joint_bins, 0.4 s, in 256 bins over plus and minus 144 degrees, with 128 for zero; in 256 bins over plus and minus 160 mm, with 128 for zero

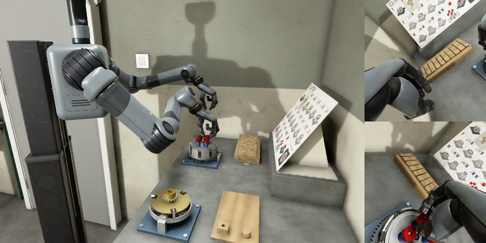R joints 40 14 -60 95 6 -91 78, 553 57 122, -1 0 -100, 99 -15 -1, 18, tips 15 30 123, 25 65 125, 6 64 124, -13 41 60. L joints 29 54 -23 104 60 -68 4, 625 257 204, 0 1 -100, -86 51 0, 13, tips 17 -32 124, 25 -62 124, 6 -61 124, -13 -40 66. Torso joints 716. Base. Camera 194 -963 524, 22 93 -30, 97 -23 -1

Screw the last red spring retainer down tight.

132 141 128 133 156 153 85 51 128 127 128 128 129 128 128 128 128 128 128 128 128 128 128 128 128 128 128 34 128 128 128 128 128 128 128 128 128 128 128 128 128 128 128 128
